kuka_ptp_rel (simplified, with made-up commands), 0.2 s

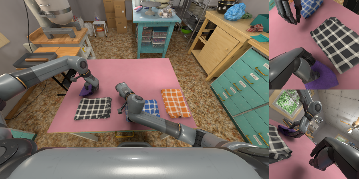R joints 16 24 -63 113 -28 -47 57, 476 104 180, 44 27 -85, 72 46 52, 6, tips 17 35 123, 25 59 125, 6 58 125, -14 59 121. L joints 50 72 -62 85 -91 74 116, 511 328 156, -5 55 -84, -6 83 55, 20, tips 17 -28 124, 25 -65 125, 6 -64 125, -14 -64 121. Torso joints 635. Base. Head 0 54. Camera 123 0 695, 58 0 -81, 0 -100 0

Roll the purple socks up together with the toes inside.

R: GRIP(6.6)
L: PTP_REL {A1 0.90, A2 -0.47, A3 -0.54, A4 -0.14, A5 -1.20, A6 1.31, A7 0.42}
L: GRIP(25.5)
L: SET_index({index_x 0.3, index_y -1.6, index_z 0.4})
L: SET_middle({middle_x 0.0, middle_y -2.7, middle_z 0.1})
L: SET_ring({ring_x -0.2, ring_y -2.7, ring_z 0.0})
